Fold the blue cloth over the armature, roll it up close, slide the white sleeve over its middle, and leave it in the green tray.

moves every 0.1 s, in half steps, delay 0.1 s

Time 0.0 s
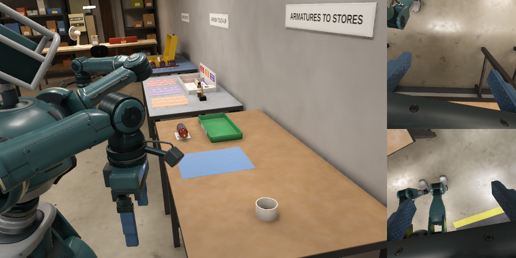C521 R469595381500600500498500400110e409552336 L384605585500600500501500600110e449549546

hold
B500501500
B502503501
B504507502
B506510503
B507514504
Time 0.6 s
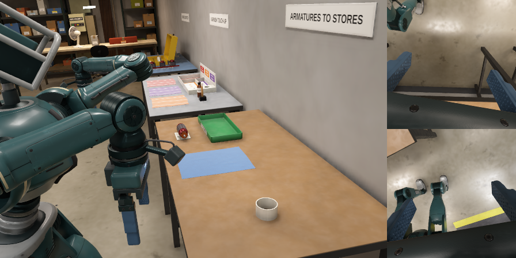C521 R470595382500600500499500400110e410552338 L384605586500600501501499600110e450549547

B509517504
B510520505
B512523506
B513526507
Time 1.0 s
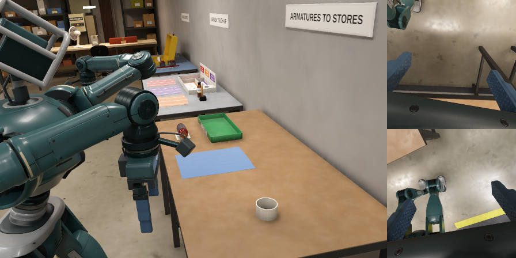C521 R475595392500600500500500400110e417552348 L387605595500600500500500600110e453549558

B515528508
B516530508
B517532508
B518534509
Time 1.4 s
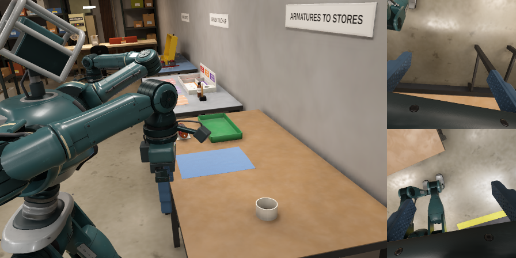C521 R483595405500600500502500400110e424552359 L390605606500600500498500600110e457549569

B518536510
B519537510
B520538510
B520538511
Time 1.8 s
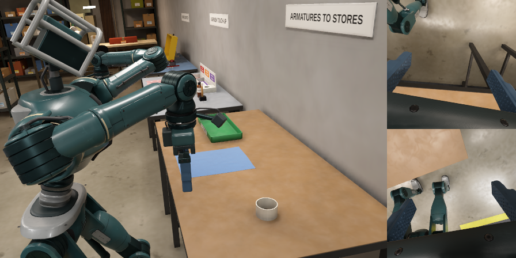C521 R492595424500600500505500400110e435552376 L394605622500600500495500600110e462549587

B520539511
B520539510
B521540510
B520539510
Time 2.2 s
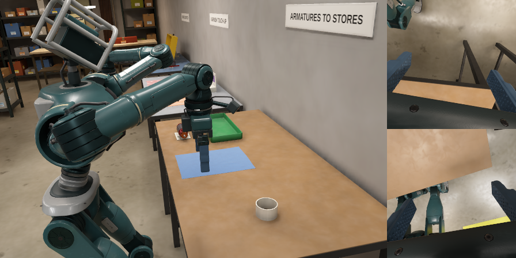C521 R502595445500600500508500400110e447552395 L398605640500600500492500600110e466549607

B520537510
B519536510
B518535510
B517534509
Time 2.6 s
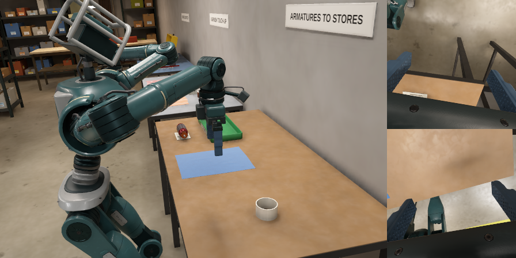C521 R512595466500600500511500401110e458552414 L401605657500600500488500599110e471549627

B516531508
B515529508
B514526507
B513524507
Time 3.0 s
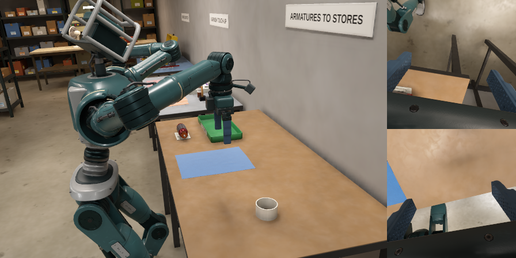C521 R519595483500600500514500401110e466552430 L403605672500600500486500599110e473549643

B511521506
B509518505
B508515504
B507512503
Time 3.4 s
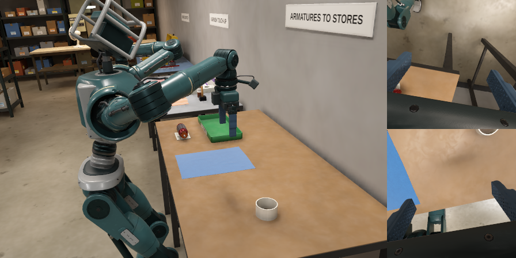C521 R523595495500600500516500401110e472552441 L404605682500600500484500599110e475549654

B505509502
B503505501
hold
hold
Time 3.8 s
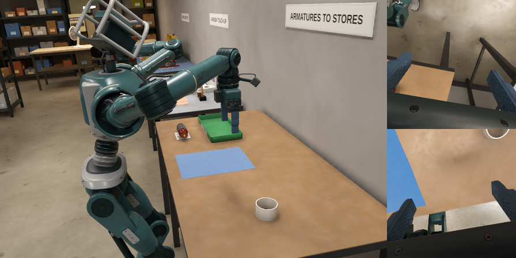C521 R525595501500600500517500401110e474552446 L405605686500600500483500599110e476549659

hold
hold
R498500501500502500500 L497498499499498503492
R494508506500508500500 L481490496497492509500
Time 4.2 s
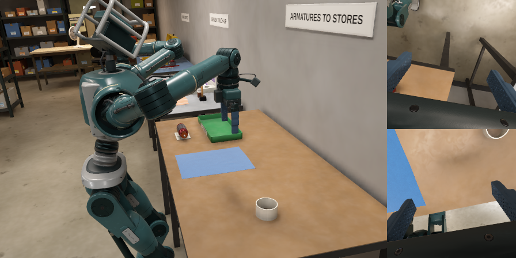C521 R525595500500600500516500401110e474552446 L405605686500600500483500599110e476549659

R486516511500516500473 L459478488492482522470
R474530522500532500500 L433458477489466538500
R464542533500546500460 L415436467487452554500
R453554542500556500460 L415412460489444564500
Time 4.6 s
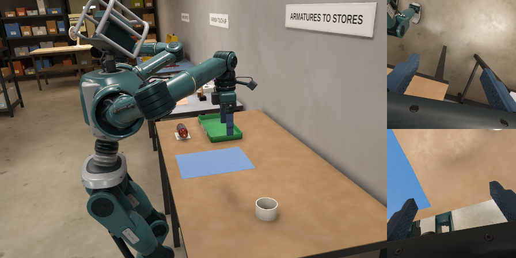C521 R522598503500600500503500400100e474553445 L397599683484599494469501595084e477555662

R446560549500564500460e505496504 L429394453494440568500
R443564548500570500460e509492511 L453382445499438569500
R443562548500570500460e517492515 L479378442506438568500
R444564550502568499466e524490523 L506380439511438569500
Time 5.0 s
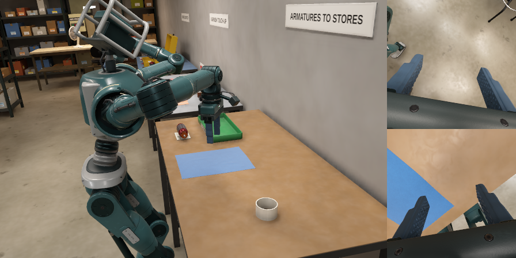C521 R511611513500600500457500410064e476552447 L382577673446580474435480573080e475571670

R444564550502570499500e533492529 L530384436517440570500
R446562549502570499500e542504532 L554396437520442568500
R446562549502568499500e549506540 L573408436524442568500
R450556544502562499500e546500546 L589426435530446569500
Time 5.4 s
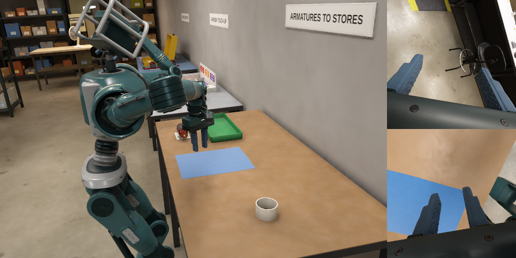C521 R498625524500600499418500443030e483551453 L387552659429552453431438536080e469586677

R457546537502552499500e542496547 L601442435533448567500
R470532527503538501500e529498538 L610462439537448564500
R480522517501526502500 L618484439539450565500
R491510508 L620506442542452566500
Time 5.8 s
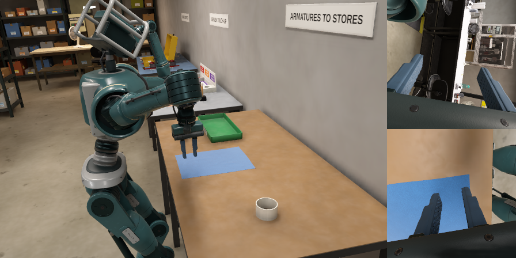C521 R489635532500600500403500478030e492551463 L409539646431530434465406494080e459597682

R499502503500504500500 L619524445546454563500
L613544451548456560500
R500500500 L608562457549458559500
L601578461551458557500
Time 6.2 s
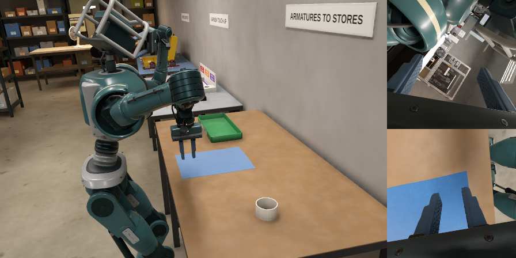C521 R488637533500600500401500484030e494551465 L435544634443524421519411459080e446603687

L591592468552460555500
L581606474555460553500e459492514
L571614481557462549500
L559624488558462546500
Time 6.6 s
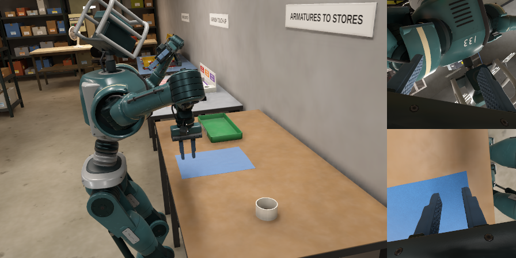C521 R488637533500600500401500483030e494551465 L457566626456536418570455444080e434602692

L547630496559464540500
L535632503562464537500
L528634513563464531500
L521636522566464524500
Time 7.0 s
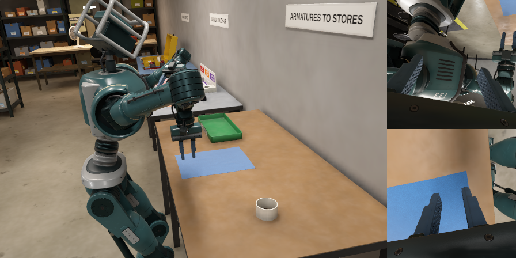C521 R488637533500600500401500483030e494551465 L466591626462555426589498454080e429600694

L517636530569464515500e485498503
L517632541573464503500e487500501
L521624551576464492500
L531602556573468477500
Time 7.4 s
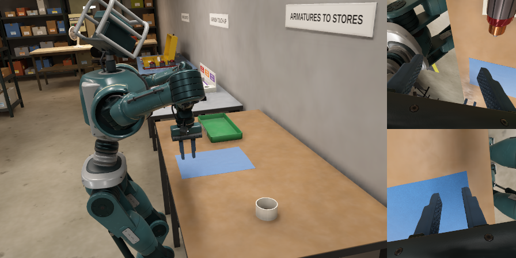C521 R488637533500600500401500483030e494551465 L470621632470583453596527487080e425599695

L537576554567474467500
L534546542549484469500
L526522529531492475500
L514508515515496486500
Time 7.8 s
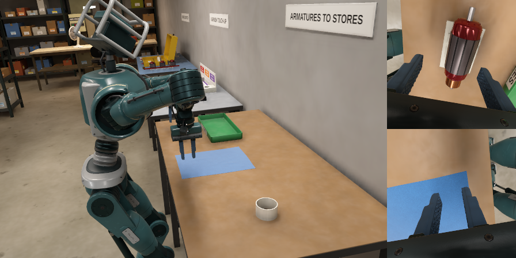C521 R488637533500600500401500483030e494551465 L477639644496600495599505516080e424599695

hold
hold
L501508494
L502520492502498499500
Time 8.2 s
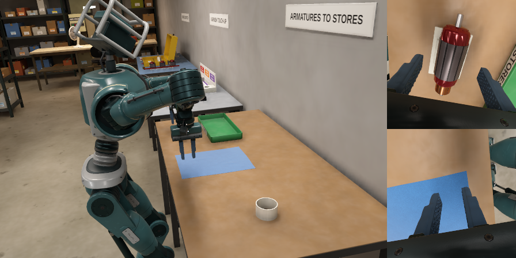C521 R488637533500600500401500483030e494551465 L478640645500600499599500517080e424599695

L501532490
L501540490500498500500
L500542493
L501540497
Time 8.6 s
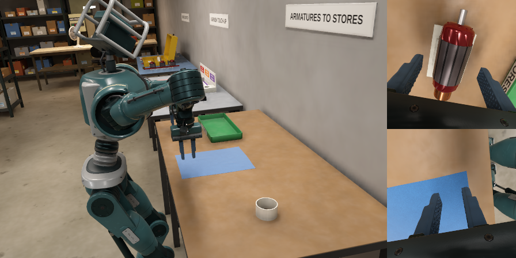C521 R488637533500600500401500483030e494551465 L479647643500600500598500519080e424603693

L500532500
L500520500
L500508500
L500502500
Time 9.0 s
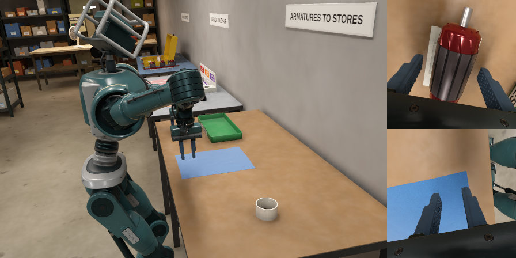C521 R488637533500600500401500483030e494551465 L479653643500600500598500518080e424604693

hold
L500500500500500500460
L500500500500500500460
L500500500500500500460
L500500500500500500466
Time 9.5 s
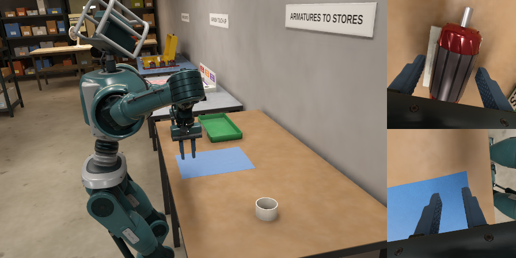C521 R488637533500600500401500483030e494551465 L479653643500600500598500518064e424604693

hold
hold
hold
hold
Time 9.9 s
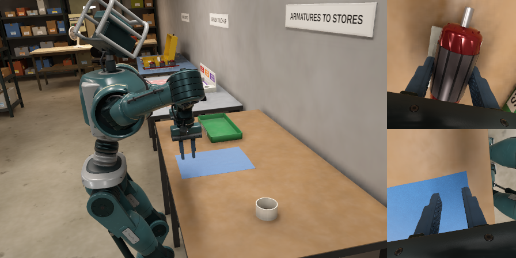C521 R488637533500600500401500483030e494551465 L479653643500600500598500518049e424604693

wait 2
L503492501
L503480501
L502462499
L501446494
L509436485500506500500
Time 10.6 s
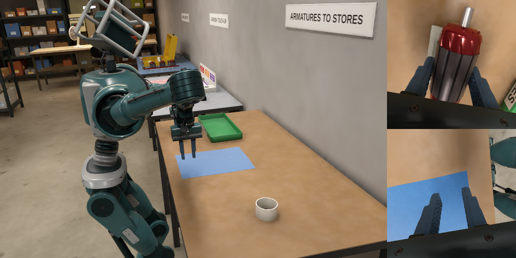C521 R488637533500600499401500483030e494551465 L479649643500600500598500519048e425603693

L516440473500516500500
L522458457500530500500e566512481
L528474447500544500500e574498481
L532486439501560497500e576482482
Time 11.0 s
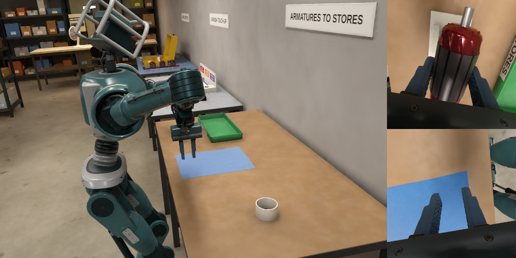C521 R488637533500600499401500483030e494551465 L482640637500600500600500506048e434605691

L533494436501572497500e576472482
L531498437500576500500e575474476
L531496437500576500500e572482468
L532496439499576498500e565496461
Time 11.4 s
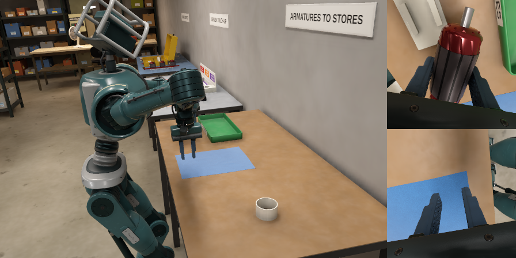C521 R488637533500600499401500483030e494551465 L489639624500600500590500457048e451601686

L533498436499576498500e562504456
L533498436499576498500e561484458
L531498437500576500500e560474457
L531498437500578500500e555484453
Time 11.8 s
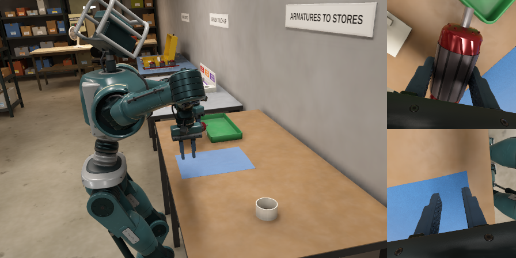C521 R488637533500600499401500483030e494551465 L496641611500600500552500415048e465600677

L531498437499576498500e549494450
L532496439499574498500e545494447
L533496436499576498500e544492446
L531498437499576498500e540490444
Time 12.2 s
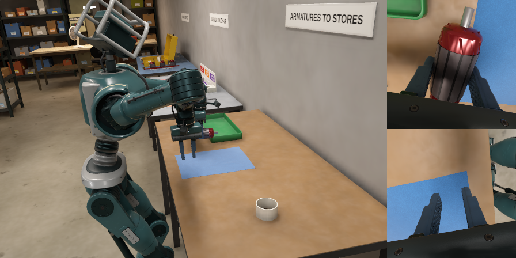C521 R488637533500600499401500483030e494551465 L503642597500600500496500400048e476598665

L531498437499578498500e537490443
L531498437500578500500e535488440
L529498438500576500500e530490440
L531496437499576498500e528488439
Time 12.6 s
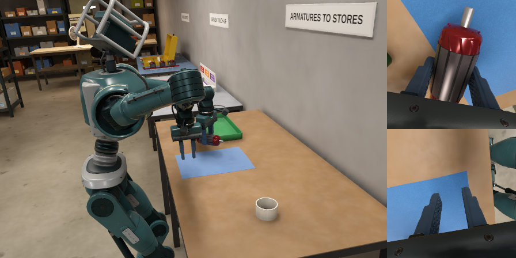C521 R488637533500600499401500483030e494551465 L511643583499600500442500419048e484596652

L530498440499576498500e525486439
L528496447499566498500
L523496454499556498500
L516496466499542498500
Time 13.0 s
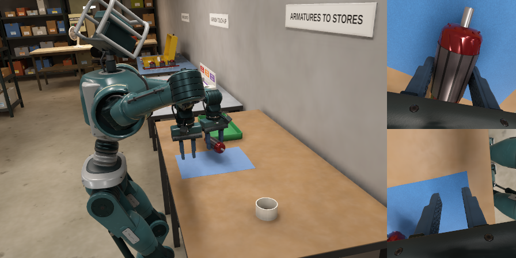C521 R488637533500600500401500483030e494551465 L517644571500600500408500462048e489594639

L510494479500528500500
L505492490
hold
L498492501499500498500
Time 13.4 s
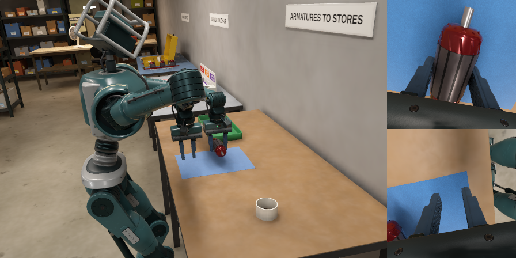C521 R488637533500600500401500483030e494551465 L520644565500600500401500483048e491593633

hold
L498494501500500500500
L500496500
L500502500
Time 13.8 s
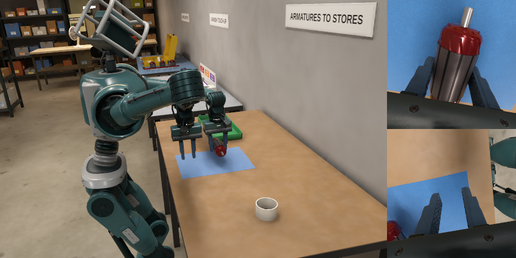C521 R488637533500600500401500483030e494551465 L520644565500600500401500483048e491593634

L502510499500498500500
L503520501
L503526501499496498500
L503526501
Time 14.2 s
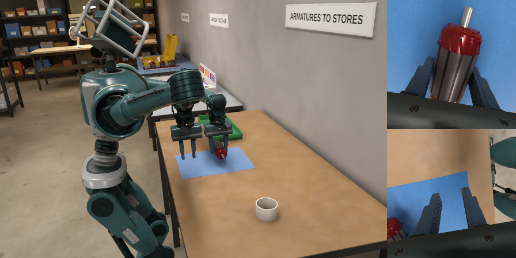C521 R488637533500600500401500483030e494551465 L521648565500600500402500482048e491595634

L501518502
L500508500
L499508498500500500522
L499504498
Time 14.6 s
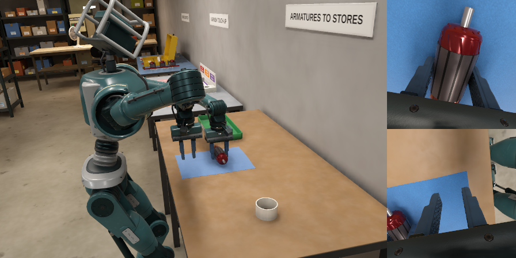C521 R488637533500600500401500483030e494551465 L521654566501600499402501481049e490598633

hold
hold
L499500503
L498492501
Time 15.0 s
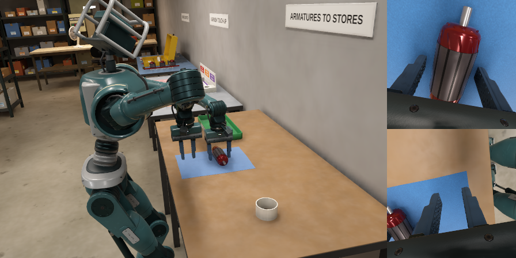C521 R488637533500600500401500483030e494551465 L521654565501600499402501481070e490598633

L500480500
L499464503
L494452506500500500497
L487450518497500499500
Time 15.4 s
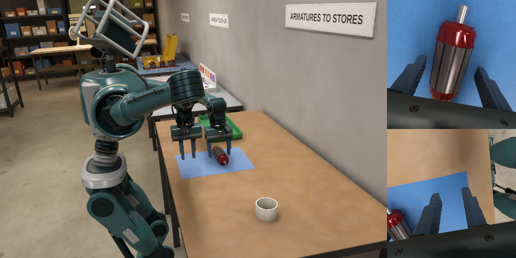C521 R488637533500600500401500483030e494551465 L521650566501600499402500481070e490596634

L477454531496500500490
L464468547493502500500
L450482556490502499493
L439498553490500499500
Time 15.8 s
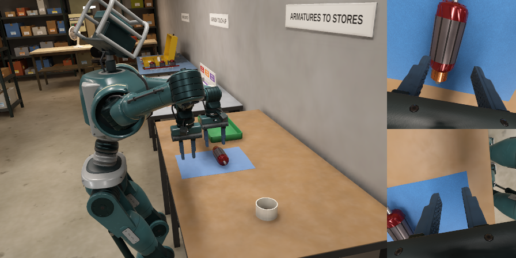C521 R488637533500600500401500483030e494551465 L516640572501600496402500482060e489592643

R500500500 L431506544493500500491
R498508501503500501500 L421516529496502500500
R498520504504500500500 L414522515498502501491
R497536509506500501500 L414528503
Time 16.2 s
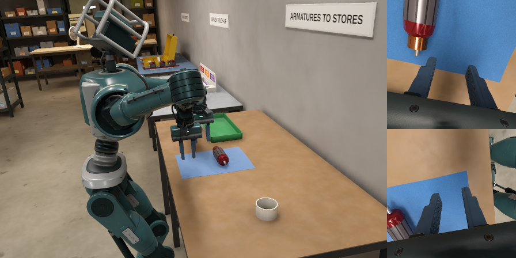C521 R488638533500600501401500483030e494552464 L498642582502599490402501483040e480596660

R497548514508498502500e518542503 L419534500500500500495
R497556514510498501500e518556498 L432540498
R498556511510500501500e513566494 L447542496
R498548508508500502500e508552495 L469538496
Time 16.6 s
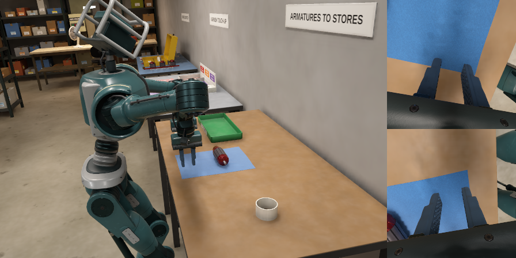C521 R487647536499600506402500482030e497560465 L484648582503599490402501483030e478601661

R500536507506500501500e506534498 L484534498
R498524504e506518501 L493526500
R498516501 L497516499
R500508500 L500510500
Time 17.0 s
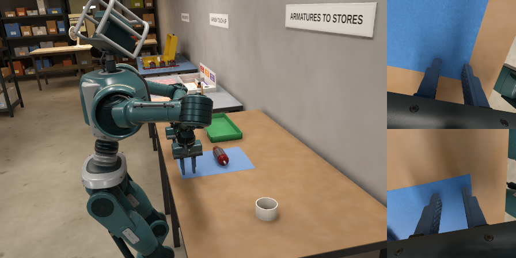C521 R486656537498599510402500482030e499568465 L479656581502599490402501483030e476605661

R500506500 L500506500
hold
hold
hold
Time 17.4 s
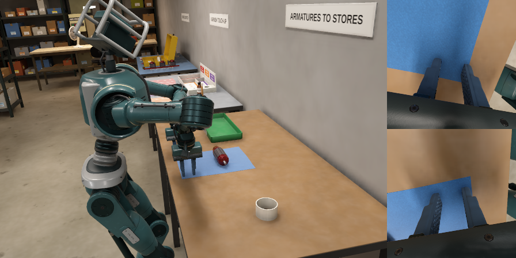C521 R486657537498599510402500482030e499569465 L479657581502599490401500483030e476606661

R503504501
R503506501
hold
R500508500
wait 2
R504508500502500499492 L504504500500500500492
R507508500502500499490 L507506500500500500490
